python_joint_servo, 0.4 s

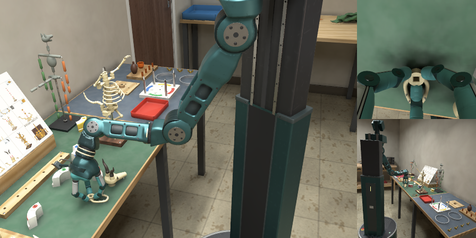R joints 46 22 74 34 -75 120, 449 -290 800, 1 0 -100, -98 -21 0, 18, tips 0 -17 151, 14 8 152, -16 9 152. Torso joints 704. Base. Camera 760 601 1592, -54 -68 -50, -77 64 -4
arm.servo_j([0.795, 0.391, 1.291, 0.600, -1.307, 2.088])
arm.gripper.move(0.018)
arm.move_thumb(0.000, -0.017, 0.151)
arm.move_index(0.014, 0.008, 0.152)
arm.move_middle(-0.016, 0.009, 0.152)
torso.move(0.704)
base.move(0.000, 0.000, 0.000)

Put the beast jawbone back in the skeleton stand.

arm.servo_j([0.859, 0.450, 1.446, 0.595, -1.506, 2.174])
arm.gripper.move(0.003)
arm.move_thumb(0.000, -0.006, 0.146)
arm.move_index(-0.001, -0.001, 0.143)
arm.move_middle(0.000, 0.001, 0.143)
